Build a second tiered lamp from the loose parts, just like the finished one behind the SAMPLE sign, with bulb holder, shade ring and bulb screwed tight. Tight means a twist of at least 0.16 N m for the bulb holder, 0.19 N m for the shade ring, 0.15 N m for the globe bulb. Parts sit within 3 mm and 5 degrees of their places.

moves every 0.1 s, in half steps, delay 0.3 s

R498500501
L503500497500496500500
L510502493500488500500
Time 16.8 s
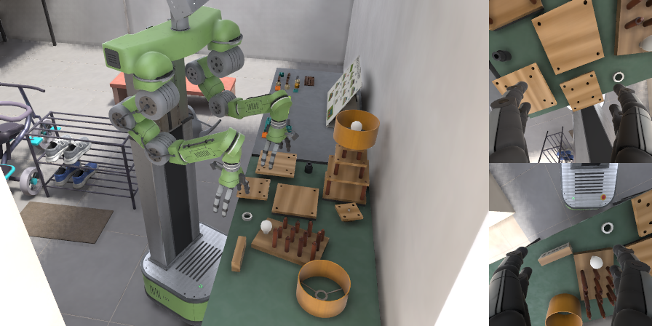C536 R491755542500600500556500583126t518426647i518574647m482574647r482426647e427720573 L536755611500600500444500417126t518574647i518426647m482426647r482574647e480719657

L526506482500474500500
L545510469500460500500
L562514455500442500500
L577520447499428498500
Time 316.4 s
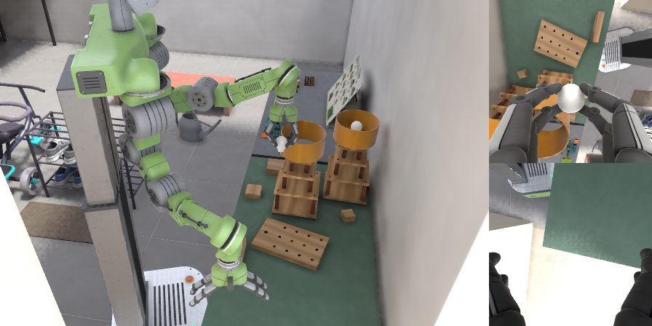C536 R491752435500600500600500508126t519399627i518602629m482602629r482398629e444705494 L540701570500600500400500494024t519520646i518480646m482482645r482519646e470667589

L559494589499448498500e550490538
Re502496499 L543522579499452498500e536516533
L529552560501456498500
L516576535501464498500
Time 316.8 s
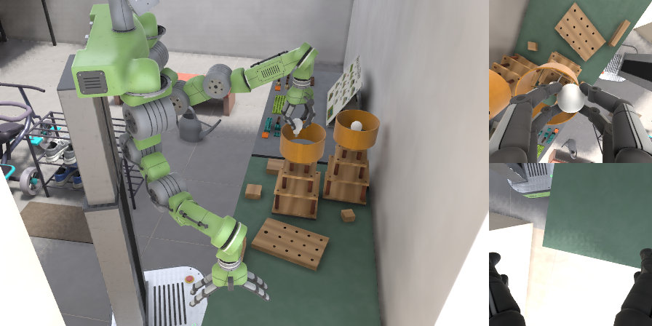C536 R491752435500600500600500508126t519399627i518602629m482602629r482398629e444705495 L554697587499600500410499457024t519520646i518480646m482482645r482519646e483661596

L507578517501472498500
L499564504
L498542501499496498500
L496520499499500498500
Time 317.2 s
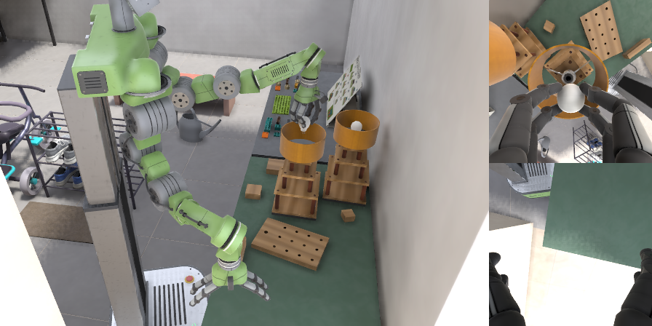C536 R491752435500600500600500508126t519399627i518602629m482602629r482398629e444705495 L559708596499600500423499436024t519520646i518480646m482482645r482519646e487672599

L496506501
hold
hold
L497502503
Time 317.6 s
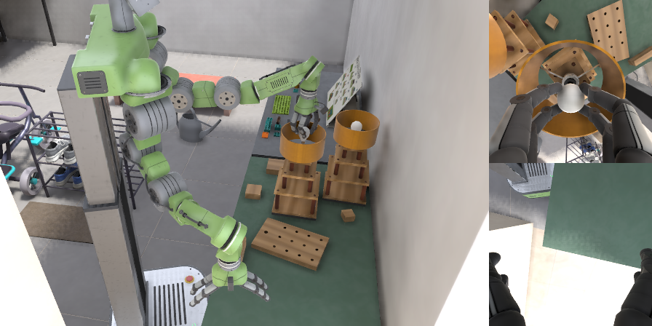C536 R491752435500600500600500508126t519399627i518602629m482602629r482398629e444705495 L559715596500600500426500433024t519520646i518480646m482482645r482519646e486677599

L495508504
L495512504
L497514503t499479491i501531486m501528487r501471487
L497512503
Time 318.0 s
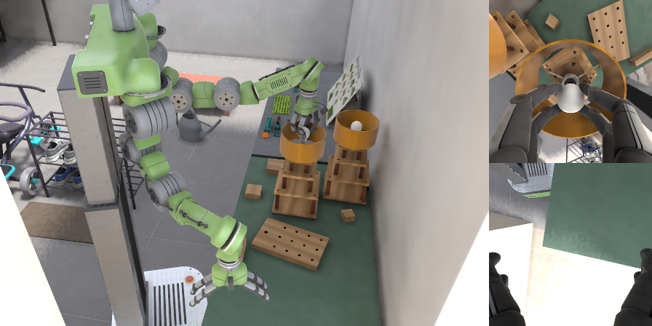C536 R491752435500600500600500508126t519399627i518602629m482602629r482398629e444705495 L559716596500600500426500433024t519520646i518480646m482482645r482519646e486678600

L496512501
L496512501
L496514501
Li501531486m501528487r501471487
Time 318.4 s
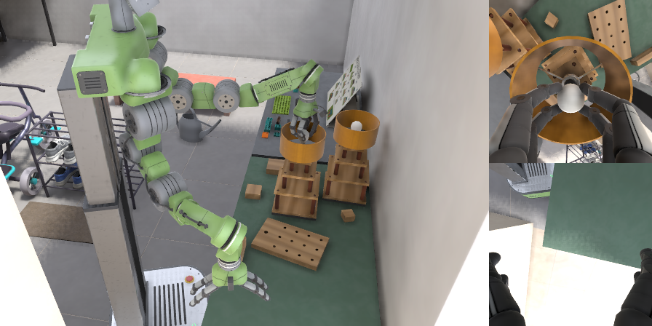C536 R491752435500600500600500508126t519399627i518602629m482602629r482398629e444705495 L559720596500600500426500433024t519520646i518480646m482482645r482519646e486680600

Li501531486m501528487r501471487
Li501531486m501528487r501471487
Li501531486m501528487r501471487
L498502501500508500500i501531485m501528487r501471487
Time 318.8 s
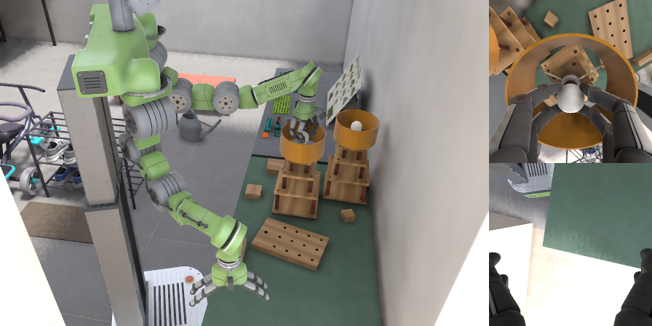C536 R491752435500600500600500508126t519399627i518602629m482602629r482398629e444705495 L559721596500600500426500433024t519520646i518480646m482482645r482519646e486681600

L498504501500546500500i501531485m501528487r501471487
Re500502500 L498504501500588500500i501531486m501528487r501471487e494484500
L498504501500610500500i501531486m501528487r501471487
L498504501500616500500i501531486m501528487r501471487
L498504501499616498500i501531486m501528487r501471487
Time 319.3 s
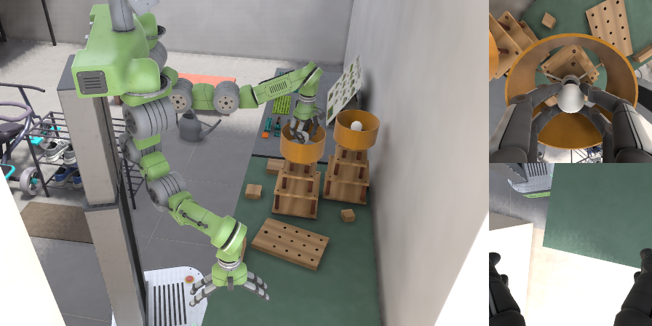C536 R491752435500600500600500508126t519399627i518602629m482602629r482398629e444705495 L559721596500600500413500450024t519520646i518480646m482482645r482519646e485680600

L498504501499616498500i501531486m501528487r501471487
L498504501500616500500i501531485m501528487r501471487
L498504501500616500500i501531485m501528487r501471487
L498504501500616500500i501531485m501528487r501471487
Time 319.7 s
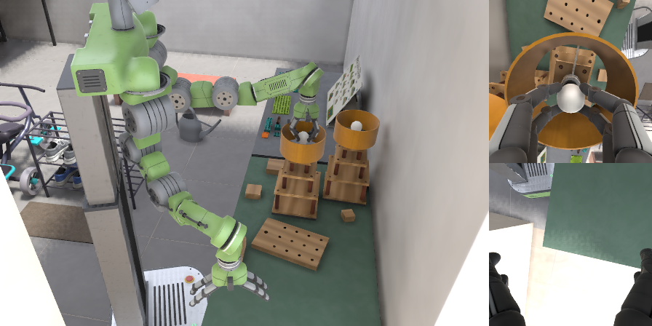C536 R491752435500600500600500508126t519399627i518602629m482602629r482398629e444705494 L559721596500600500404500529024t519520646i518480646m482482645r482519646e484676600

L496504501500616500500i501531486m501528487r501471487
L496504501500616500500i501531485m502528486r502471487
L496504501500616500500i502531485m502528486r502471487e498494501
L496504501500616500500t499479490i502531485m502528487r502471487e502502501
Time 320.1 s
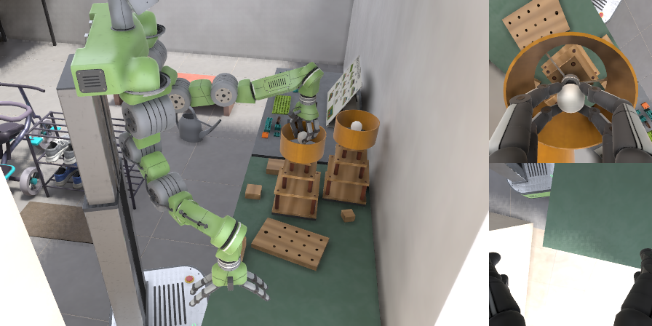C536 R491752435500600500600500508126t519399627i518602629m482602629r482398629e444705494 L560721596500600500456500590024t519520646i518480646m482482645r482519646e484672600

L496504501498616501500i502531485m502528487r502471487
L497504503498616501500i502531485m502528487r502471487e501500502
L497504503500616500500i502532485m502528487r502471487e501500502
L497504503500616500500i502532485m502528486r502471487e502502499
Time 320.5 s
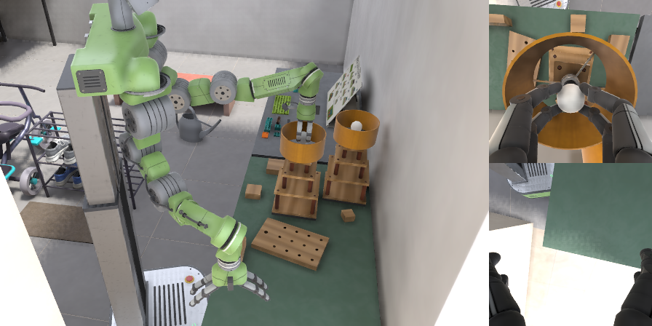C536 R491752435500600500600500508126t519399627i518602629m482602629r482398629e444705494 L560721596500600500536499593024t519520645i518480646m482482645r482519646e483671600

L496504501501616502500i502531485m502528486r502471487e502504499
L497504503501616502500i502531486m502528487r502471487
Re500498500 L498504501500616500500i502531485m502528486r502471487e502504499
L499504502500616500500i502532485m502528486r502471487e500506500
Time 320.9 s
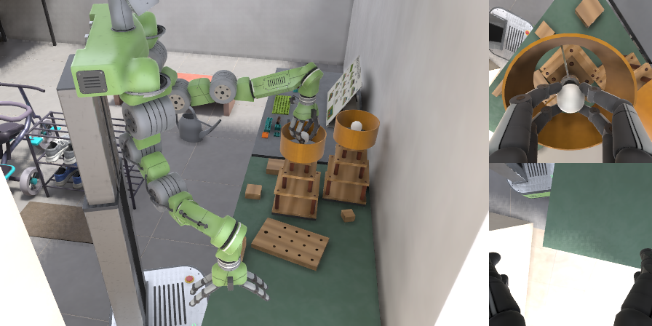C536 R491752435500600500600500508126t519399627i518602629m482602629r482398629e444705494 L559721596500600500593500537024t519520645i518480646m482482645r482519646e483671600

L497504503500616500500i502531485m502528486r502471487
L497504503500616500500i502531485m502528486r502471487
L497504503502616499500t498480491i502531485m502528486r502471487
L498504501502616499500i502532485m502528486r502471487
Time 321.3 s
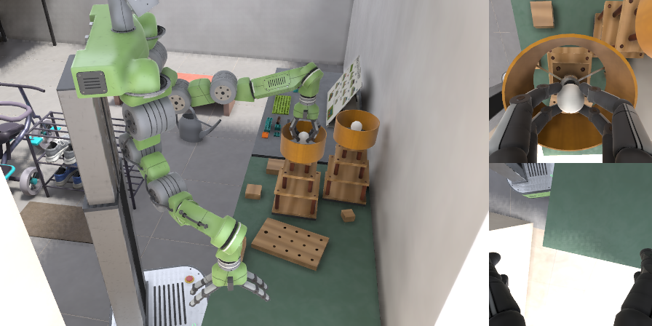C536 R491752435500600500600500508126t519399627i518602629m482602629r482398629e444705494 L560721596500600500590500457024t519520645i518480646m482482645r482519646e483670600

L498504501500616500500i502532485m502528487r502471487
L499504502500616500500i502532485m502528487r502471487
L497504503500608500500i502532485m502528487r502471487
L497504503500570500500i502532485m502528486r502471487
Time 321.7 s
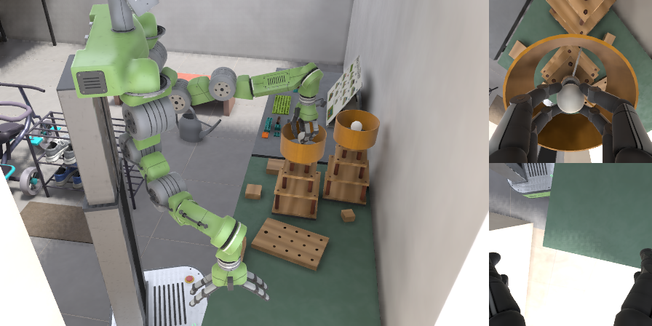C536 R491752435500600500600500508126t519399627i518602629m482602629r482398629e444705494 L560721596500600500520500402024t519520645i518480646m482482645r482519646e483666600

L496504501500528500500i502532485m502528486r502471487
L498504501500506500500i502532485m502528487r502471487
L498504501i502532485m502528487r502471487
Li502532485m502528486r502471487
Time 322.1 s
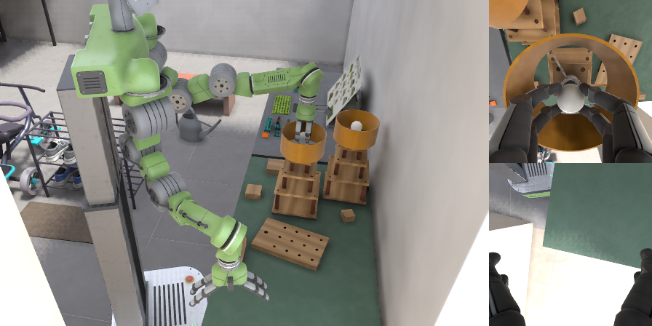C536 R491752435500600500600500508126t519399627i518602629m482602629r482398629e444705494 L559721596500600500469500405024t519520645i518480646m482482645r482519646e482664600

Lt499484494i502525490m502522491r502478492
L497502503t500495498i501509498m501508498r501492498e500508500
L497498503t500501500i500499500m500499500r500501500e502512499
L498498501t500501500m500499500
L498496501t500501500i500499500m500498500r500501500
